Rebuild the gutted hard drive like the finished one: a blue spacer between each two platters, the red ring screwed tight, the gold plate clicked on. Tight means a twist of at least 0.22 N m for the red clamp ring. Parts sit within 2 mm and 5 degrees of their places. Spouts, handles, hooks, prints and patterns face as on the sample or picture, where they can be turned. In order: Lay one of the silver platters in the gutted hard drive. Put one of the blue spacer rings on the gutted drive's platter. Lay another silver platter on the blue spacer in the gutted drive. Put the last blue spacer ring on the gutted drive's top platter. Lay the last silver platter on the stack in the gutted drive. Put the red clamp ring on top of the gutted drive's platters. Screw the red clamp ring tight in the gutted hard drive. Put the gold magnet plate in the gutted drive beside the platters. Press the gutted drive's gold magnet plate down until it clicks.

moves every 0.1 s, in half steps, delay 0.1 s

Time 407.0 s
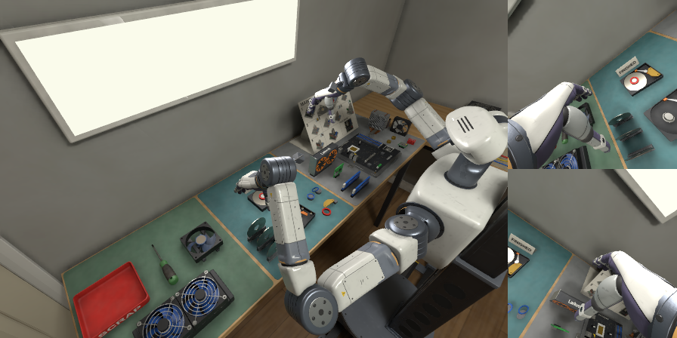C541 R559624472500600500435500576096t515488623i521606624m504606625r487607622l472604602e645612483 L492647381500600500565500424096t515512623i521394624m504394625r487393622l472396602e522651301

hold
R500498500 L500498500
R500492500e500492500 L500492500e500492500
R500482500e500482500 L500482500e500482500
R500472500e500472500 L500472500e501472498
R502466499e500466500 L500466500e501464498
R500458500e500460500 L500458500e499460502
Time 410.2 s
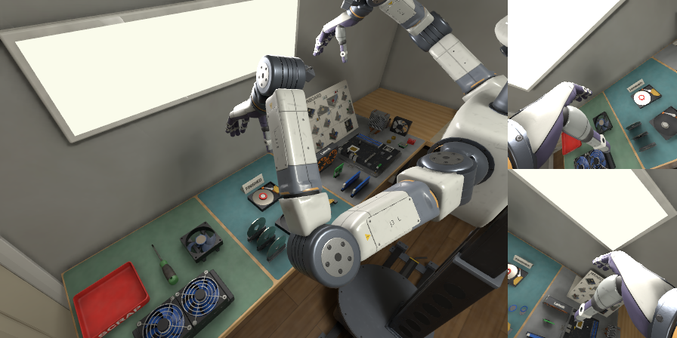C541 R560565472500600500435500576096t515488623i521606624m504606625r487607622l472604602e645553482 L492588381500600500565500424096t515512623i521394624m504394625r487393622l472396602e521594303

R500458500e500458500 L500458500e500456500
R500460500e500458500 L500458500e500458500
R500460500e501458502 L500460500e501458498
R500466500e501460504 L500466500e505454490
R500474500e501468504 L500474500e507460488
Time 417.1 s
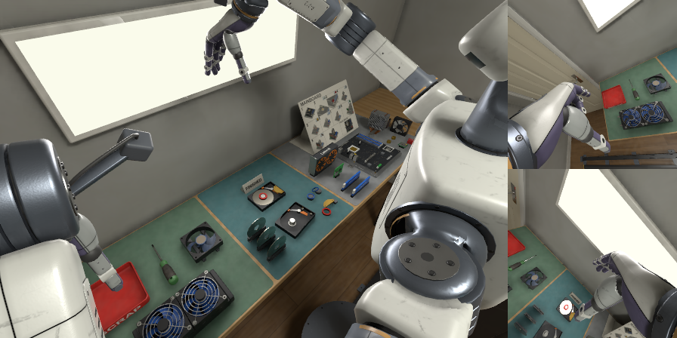C541 R478551394500600500418500557093t515488623i519606624m504586623r487592623l472599605e557538428 L437573290500600500582500443072t515512623i515395624m506456574r490460566l479461560e486578220

Ri498500500m502481467r502475453l504461454
Rr501496475l501488464
Rm500499493r500500493l500500483
Rm500500496r500500498
Rr500500498l501500496
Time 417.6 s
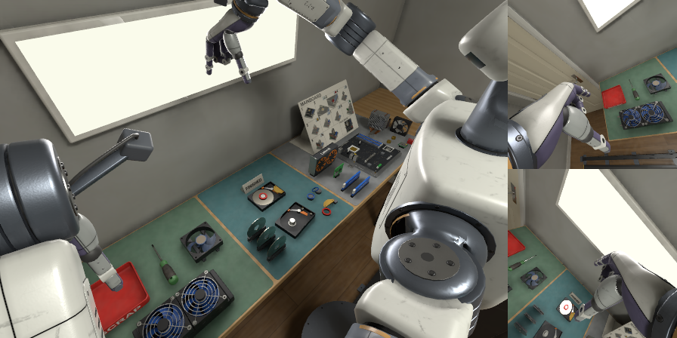C541 R478551394500600500418500557072t515488623i516605624m506544577r490540568l478539563e557538428 L437573290500600500582500443072t515512623i515395624m506456574r490460566l479461560e486578220

hold
hold
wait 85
R499504499497500500500
R498512496492498500500
R498522490484496499500
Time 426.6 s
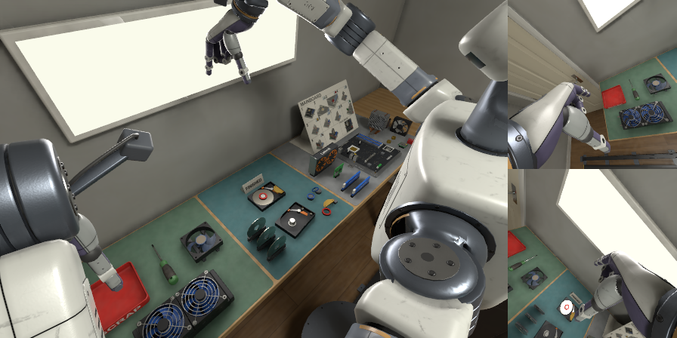C541 R477551394500600498417501556072t515488623i516605624m506544575r490540566l479539559e557538428 L437573290500600500582500443072t515512623i515395624m506456574r490460566l479461560e486578220

R497532483474496498500e502524518
R497542477465494497500e503532523
R498548470456494497500e508540529
R503552465446496496500e507554534
R507552457438498493500e511564538
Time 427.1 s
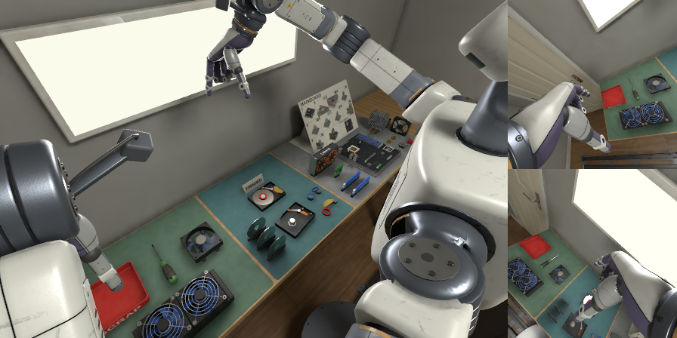C541 R477560387502595470415518550072t515488623i516605624m506544575r490540566l479539559e558545433 L437573290500600500582500443072t515512623i515395624m506456574r490460566l479461560e486578220

R511548456428500489500e515572539
R517538453419504487500e520580540
R521526457412508483500e525588540
R526514464405512479500e534596540
R526500475399516473500e542600537
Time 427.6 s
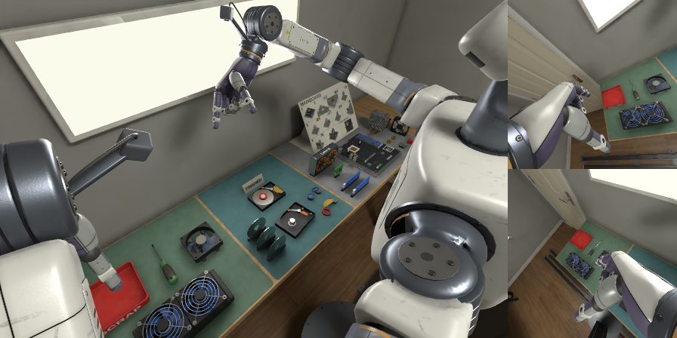C541 R481569374509555417421554528072t515488623i516605624m506544575r490540566l479539559e562563442 L437573290500600500582500443072t515512623i515395624m506456574r490460566l479461560e486577220

R524486492393522468500e555596535
R522480515387526459500e565602531
R515476542387528454500e569600524
R509482569384530445500e581598519
R503494593384532440500e585590512
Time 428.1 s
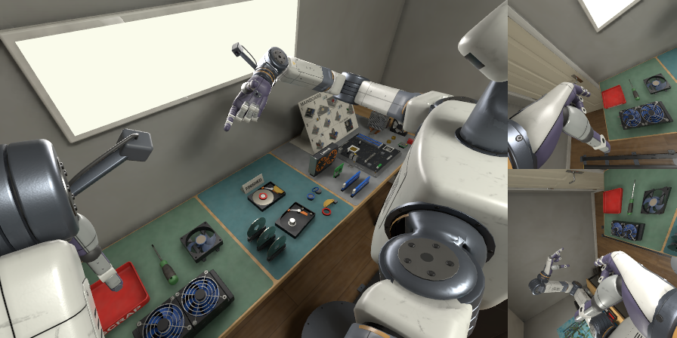C541 R486561376490464407445580474072t515488623i516605624m506544575r490540566l479539559e576588451 L437573290500600500582500443072t515512623i515395624m506456574r490460566l479461560e486578220

R498512613384532434500e594584506
R497538629382534430500e599576500
R498568639385532427500e603564496
R504600639388532424500e604552491
R515626633389532422500e606542487
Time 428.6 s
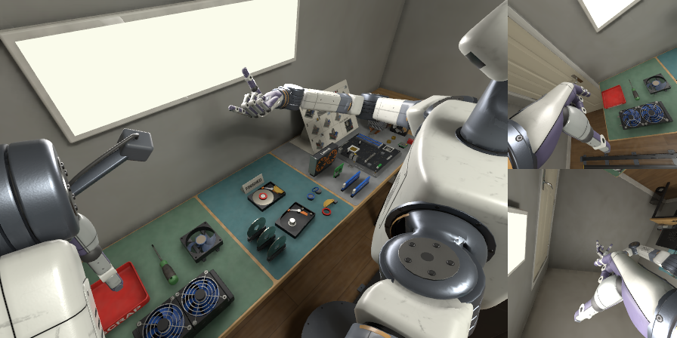C541 R483568410434427483470546417072t515488623i516605624m506544575r490540566l479539559e599607452 L437573290500600500582500443072t515512623i515395624m506456574r490460566l479461560e486578220

R529650615392530422500e604530486
R544666594396530424500
R559678578399532421500
R575674566402534424500
R589664554406536428500
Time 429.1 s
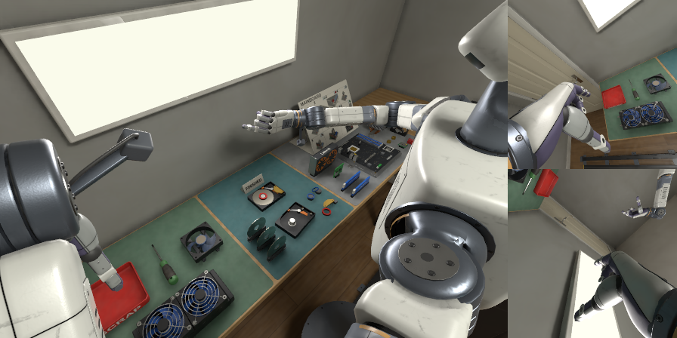C541 R493611438411502545455485412072t515488623i516605624m506544575r490540566l479539559e625614449 L437573290500600500582500443072t515512623i515395624m506456574r490460566l479461560e486578220

R600652537412536430500e570476487
R607638515420536433500e563472488
R609620496427534437500e553470490
R607602483435532441500e545468493
R603584476442528445500e538468495
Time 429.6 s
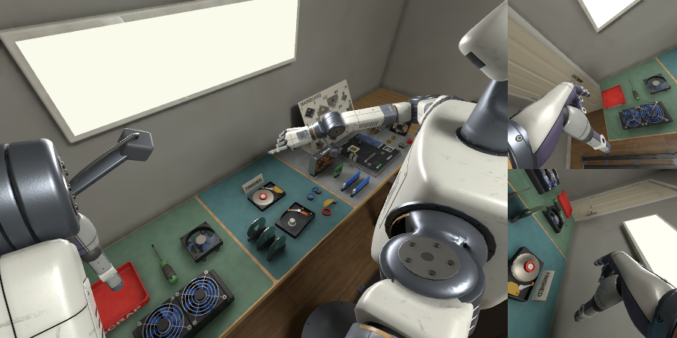C541 R520650443450578537418471450072t515488623i516605624m506544575r490540566l479539559e643607446 L437573290500600500582500443072t515512623i515395624m506456574r490460566l479461560e486578220

R595566469451526450500e530472495
R585552468458522457500e525472496
R573538470466518463500e518476498
R560528474474514470500e514478500
R545518479481512476500e508486500
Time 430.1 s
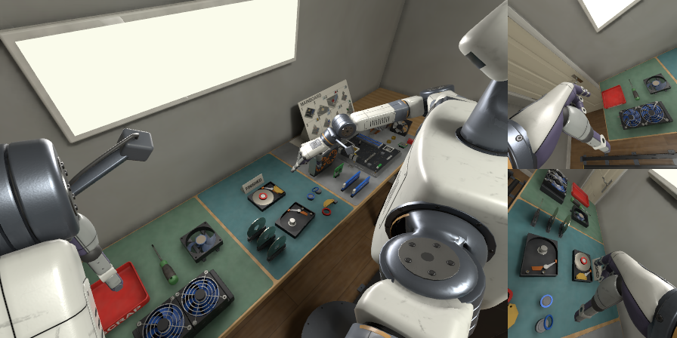C541 R544665434490599508403492476072t515488623i516605624m506544575r490540566l479539559e651600444 L437573290500600500582500443072t515512623i515395624m506456574r490460566l479461560e486578220

R529512486487508485500e506490500
R515504492493504490500e503496500
hold
R500500500
hold
hold
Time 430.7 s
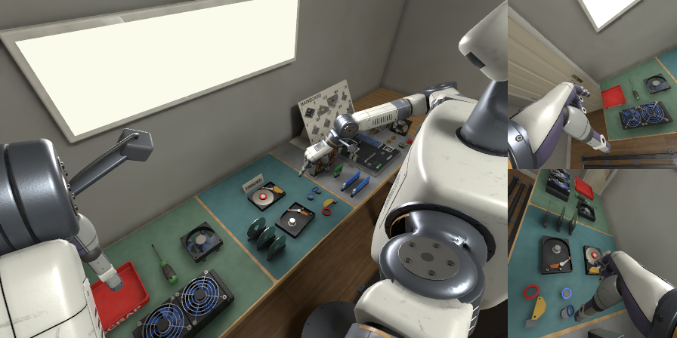C541 R550667431500600500402500481072t515488623i516605624m506544575r490540566l479539559e652598444 L437573290500600500582500443072t515512623i515395624m506456574r490460566l479461560e486578220

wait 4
R500504500t500508501i499493501 L503512514500504503500t500492502i500510502
R500508500t500512501i499489501 L508528529499508507500t500497501i500508503
R500516500t500514501i500488501 L514550555497512511500t500489503i500514503m500500498r500499498l500499498
R500522500t500511497i500487493 L519568576496516516500t500495500i500503500m500501500r500499500l500499500
R500526500t500511491i500487487 L522582590495522517500t500496500m500500501
